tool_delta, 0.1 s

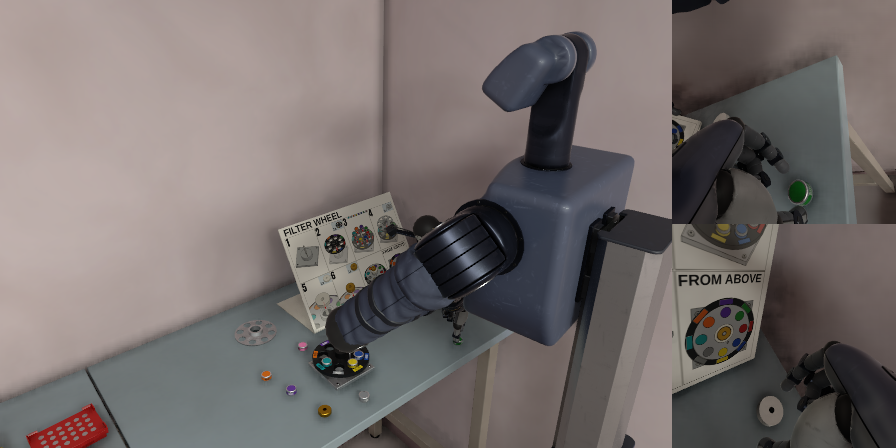R 245 802 1356, 0 100 0, 36 0 93, 32, tips 15 15 124, 15 79 125, 6 43 74, -10 40 66, -21 39 59. L 299 855 1141, 0 100 0, -40 0 -92, 21, tips 15 -21 124, 16 -72 125, 6 -44 74, -10 -40 66, -22 -39 59. Camera 891, -1 42 91, 100 3 0

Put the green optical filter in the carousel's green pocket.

R500500500i500500500m500500499r500500499l499500500 L500499503500500500499t500499500i500500500m500500500r500500500l500500500
